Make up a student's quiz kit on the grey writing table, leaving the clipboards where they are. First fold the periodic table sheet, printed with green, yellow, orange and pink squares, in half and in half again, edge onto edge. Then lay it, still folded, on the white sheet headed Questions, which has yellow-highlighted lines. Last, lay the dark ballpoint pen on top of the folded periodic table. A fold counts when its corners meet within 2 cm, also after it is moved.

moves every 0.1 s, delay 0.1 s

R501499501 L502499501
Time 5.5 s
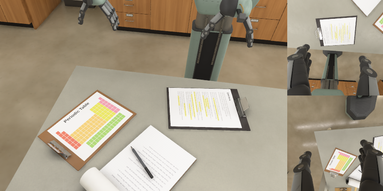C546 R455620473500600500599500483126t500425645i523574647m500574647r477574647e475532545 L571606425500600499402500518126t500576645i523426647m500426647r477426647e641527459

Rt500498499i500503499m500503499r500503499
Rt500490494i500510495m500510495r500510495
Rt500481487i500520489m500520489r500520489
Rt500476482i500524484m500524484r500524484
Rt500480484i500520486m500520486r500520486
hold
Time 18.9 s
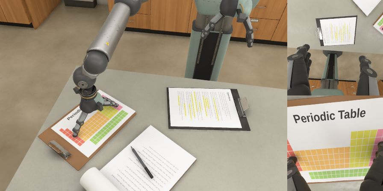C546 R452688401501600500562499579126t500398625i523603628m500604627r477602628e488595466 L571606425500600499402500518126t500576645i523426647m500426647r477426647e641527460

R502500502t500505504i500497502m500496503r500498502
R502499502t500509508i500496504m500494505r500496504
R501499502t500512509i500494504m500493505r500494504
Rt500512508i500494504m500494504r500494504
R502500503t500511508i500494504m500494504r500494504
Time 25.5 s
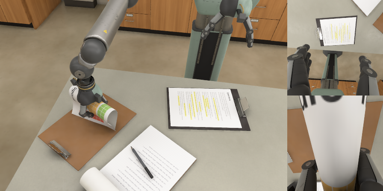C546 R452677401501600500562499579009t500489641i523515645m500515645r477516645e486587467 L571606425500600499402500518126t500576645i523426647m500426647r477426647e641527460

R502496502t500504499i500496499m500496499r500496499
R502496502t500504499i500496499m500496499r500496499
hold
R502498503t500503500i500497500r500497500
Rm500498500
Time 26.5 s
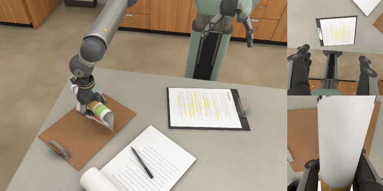C546 R452675401501600500562499579000t500494641i523508644m500511645r477508644e486586467 L571606425500600499402500518126t500576645i523426647m500426647r477426647e641527460

Rt500505498i500498499m500494498
Ri500498500
Rt500506498i500497500r500498499
Rm500493498r500498499
R502498503
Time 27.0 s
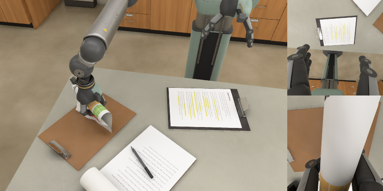C546 R452675401501600500562499579000t500495642i523506644m500511646r477507644e486586467 L571606425500600499402500518126t500576645i523426647m500426647r477426647e641527460

Rm500492498r500497500
R502499503t500506497i500498499
R502499503
Rt500507497i500498500m500491497
Ri500498500r500498499
hold
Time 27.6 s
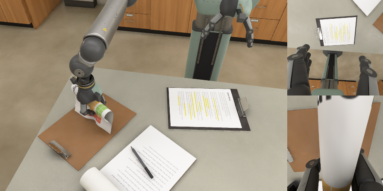C546 R452675401501600500562499579000t500495642i523505644m500511647r477505645e486586467 L571606425500600499402500518126t500576645i523426647m500426647r477426647e641527460

Rr500498499
Rt500508497i500498499
Rr500498499
hold
Rt500508496i500498499m500490496r500497499
hold
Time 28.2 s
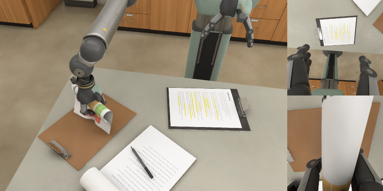C546 R452675401501600500562499579000t500495643i523504644m500512647r477504644e486586467 L571606425500600499402500518126t500576645i523426647m500426647r477426647e641527460

R502498503 L501500501
R502494503 L499503502501497501500
R503489503 L497507503502493501500
R507485505501502498500 L494513503503489502500
R512485509502505496500 L490518504504486503500
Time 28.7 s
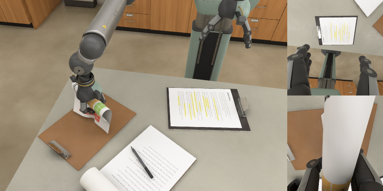C546 R453673402501600500562499578000t500495643i523504644m500512647r477503644e485585468 L569608426499600501401499511126t500576645i523426647m500426647r477426647e640528458

R519489514503509493500 L488520504505483503500
R524494518504512490500 L488520504505482503500
R527498520505513489500e489496509 L488520505504483503500
R528499521505513488500e487494512 L488521505505483503500
R529498521505513488500e485497514 L488521505505482504500
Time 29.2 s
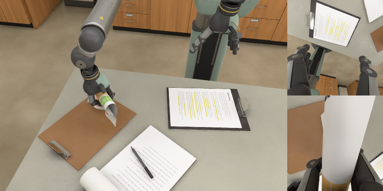C546 R464669409518598505574483565000t500495643i523504644m500512647r477503644e480581472 L562620428492599509402494479126t500576645i523426647m500426647r477426647e640538449

R529499520505514488500e484503515 L488521504505482504500
R528499520505514488500e484501517 L489522504505482503500
R527500520505513488500e484502518 L489520505505483503500
R528499520505513488500e482508520 L488520505504483503500
R528499520504513488500 L488521505504483503500
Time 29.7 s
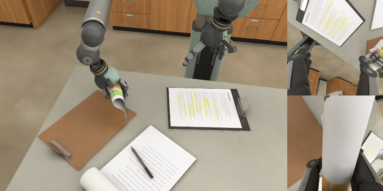C546 R479669419540591506582461542000t500496642i523504644m500512647r477503644e470580483 L555631430482597515415492447126t500576645i523426647m500426647r477426647e641550441

R528499520504513488500 L489521505505483504500
R528500520505513488500 L488521505505482504500
R528500520505514488500 L489521504505482503500
R528499520505514488500 L488521505505482503500
R527499520504513488500 L488520505505483504500
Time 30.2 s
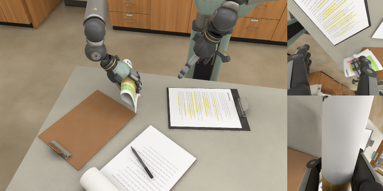C546 R494669429560580500579441517000t500496642i523504644m500512647r477503644e459587499 L547643431471594516438494422126t500576645i523426647m500426647r477426647e642563435

R528499519504513488500 L489521505505483504500
R527500519504513488500 L489521505505483503500
R527501519504513489500 L488521505505482503500
R522503516504511491500 L488520505504483503500
R516508512503508493500 L488521505504483503500
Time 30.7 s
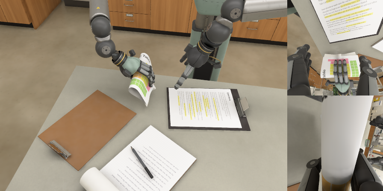C546 R508669438574566490566425494000t500496642i523504644m500512647r477503644e453595518 L540655434461591514467500406126t500576645i523426647m500426647r477426647e642577431

R510514506501504495500 L487521505505483503500
R504518502 L487520505505484503500
R502519501 L484519504503488503500
R501518502 L482518505502492502500
R500513501 L479517506501496501500
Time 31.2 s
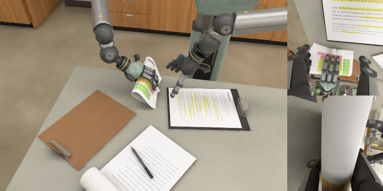C546 R512677440577562487561422489000t500496642i523504644m500512647r477503644e453599521 L531666435453588509494507400126t500576645i523426647m500426647r477426647e639590430

R501508502 L479515505e475507504
R501503501 L484511504
L491505502
L497502502
hold
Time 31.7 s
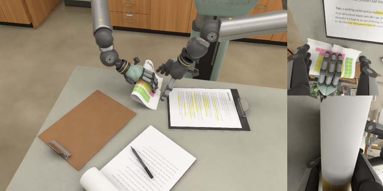C546 R511681440577562487561422489000t500496642i523504644m500512647r477503644e453600520 L522673437453588509496508400126t500576645i523426647m500426647r477426647e630594433

hold
hold
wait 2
R501500500
R500500499 L502498502
hold
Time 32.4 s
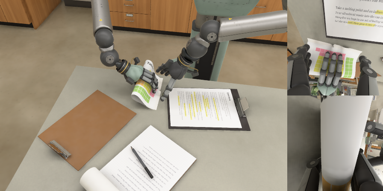C546 R511681440577562487561422490000t500496642i523504644m500512647r477503644e453600520 L522673438453588508496507400126t500576645i523426647m500426647r477426647e629594433

hold
hold
L498501501
L493503501
L486506502
R501499501 L481509502
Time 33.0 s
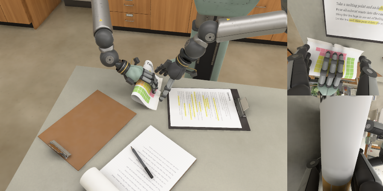C546 R511681440577562487561422490000t500496642i523504644m500512647r477503644e453600520 L520674438453588509496508400126t500576645i523426647m500426647r477426647e628594433

L481510502
L483511502
L490510501
Ri500498500 L497510501
L501508501
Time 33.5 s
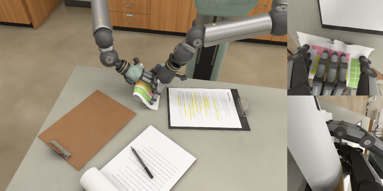C546 R511681440577562487561422490000t500496642i523503644m500512647r477503644e453600520 L511680438453588509496508400126t500576645i523426647m500426647r477426647e618598437

L501505501
L501502501
hold
hold
hold
L501501500
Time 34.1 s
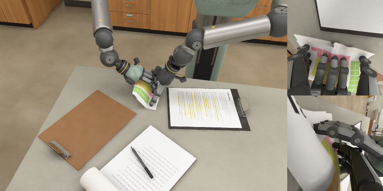C546 R511681440577562487561422490000t500496642i523502644m500512647r477503644e453600520 L511682438453588508496507400126t500576645i523426647m500426647r477426647e618600437

hold
L502502501
hold
Rm500489496
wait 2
R501498501t500506497i500501500m500490497r500499500
R501497501t500498500i500506501m500496498r500505501 L502502500
R501496501t500490502i500512502m500502499r500511502
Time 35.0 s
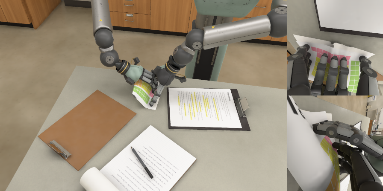C546 R511681440577562487561422490000t500496642i523502644m500512647r477503644e453600520 L511682438452588508496506400126t500576645i523426647m500426647r477426647e618600437

R501496501t500487502i500513502m500504499r500512502 L502503501
Rt500487503i500510502m500506500
Rt500492501i500508501m500504500 Lt500499501
Rt500497500i500507501r500502500
Rt500499500i500507501 Lt500498501
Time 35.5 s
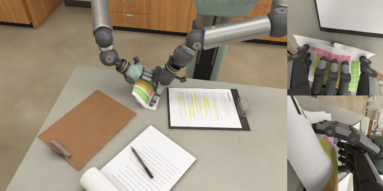C546 R511680440577562487561422490016t500482645i523514646m500516646r477515647e453600520 L511682439452588508496507400126t500577645i523426646m500426647r477425646e618600437

L501502500
Ri500505501
hold
L502502500r500502501
L503502500
L505501500i500501500
L506501500t500498500
Ri500502500 L506501500
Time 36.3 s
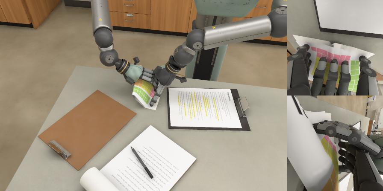C546 R511680440577562487561421490017t500482645i523518647m500516646r477516646e453600520 L511682438452588508496506400126t500576645i523426646m500426647r477426647e619600437

L506501500
Ri500499500 L506501500
L506502500t500499501i500499500
Ri500498500
Ri500498499 L504501500r500499500
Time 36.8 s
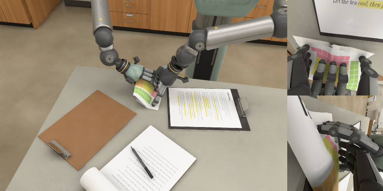C546 R511680440577562487561422490017t500482645i523519647m500516646r477516646e453600520 L513682438452588508496506400126t500575645i523426646m500426647r477427647e620600436

Li500501501
Ri500498500
hold
hold
hold
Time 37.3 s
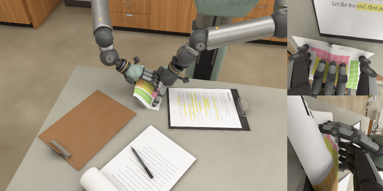C546 R511680440577562487561422490017t500482645i523516647m500516646r477516646e453600520 L514682438453588508496506400126t500575645i523426647m500426647r477426647e621600436

Li500502500
L502500501
hold
L503500501t500499500
Lt500500501
L504500501i500499500
L504500501t500499500
L504500500
L504500501
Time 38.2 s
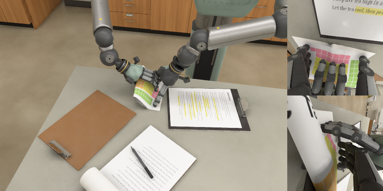C546 R511680440577562487561422490017t500482645i523516647m500516646r477516646e453600520 L515682438453588508496507400126t500576645i523426646m500426647r477426647e622600436

L504500501
L505500501
hold
L504499501
hold
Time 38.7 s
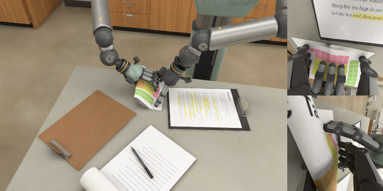C546 R511680440577562487561422490017t500482645i523516647m500516646r477516646e453600520 L516682437453588508496507400126t500575645i523426646m500426647r477426647e623600435

hold
hold
R500500501t500503500i500496500m500497500r500497500 L501500501
R498501501t500505500i500494500m500496500r500495500 Lt500500501
R498502502 L501500501500501500500t500501500
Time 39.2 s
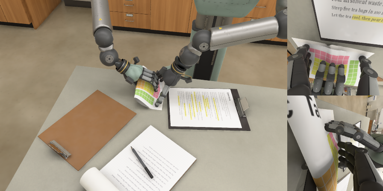C546 R511680440577562487561422490015t500483645i523514647m500515646r477515647e453600520 L517682437453588508496507400126t500575645i523426646m500426647r477426647e623600435

Rt500505500i500494500m500496500r500495500
R500501501t500505500i500494500m500496500r500495500
Rt500505500i500494500m500496500r500495500 Lt500499500
R501500501t500505500i500494499m500495500r500495500
Rt500505500i500494499m500495500r500495500
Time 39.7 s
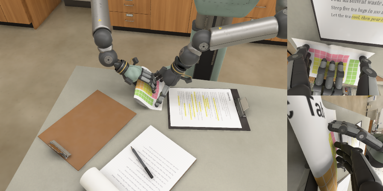C546 R510681440577562487561422490003t500490645i523506647m500510646r477507647e453600520 L517682437453588508495507400126t500576645i523426646m500426647r477426647e623600435

Rt500505500i500495500m500495500r500495500
Rt500505500m500494500r500495500
Rt500506500r500496500
Rt500502499m500492499
Rt500507497i500497498m500495497r500497498
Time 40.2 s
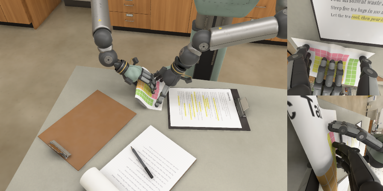C546 R510681440577562487561422490000t500491647i523502648m500508649r477502647e453600520 L517682437453588508495507400126t500576645i523426646m500426647r477426647e623600435

Rt500510496i500495498m500492497r500495498
Rt500513494i500495497m500492496 L501499501
L502498501
Rr500496498 L503496501t500498501
R501499501 L505495500500499500500t500499501
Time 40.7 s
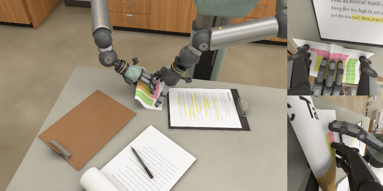C546 R510681440577562487561422490000t500492646i523498645m500509648r477499646e453600520 L517682437453588508495507400126t500576645i523426646m500426647r477426647e623599435

L507495500500498500500
L509497500500496500500t500501500
Rt500511495 L510498500501496500500
L509499500501497500500
L506499501
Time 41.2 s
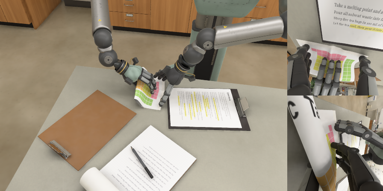C546 R510681440577562487561422490000t500492646i523498645m500509648r477498646e453600520 L520680437453588507500508400126t500576645i523426646m500426647r477426647e627599434

hold
L502499501
hold
hold
L500500501500502501500
L499502501500505501500
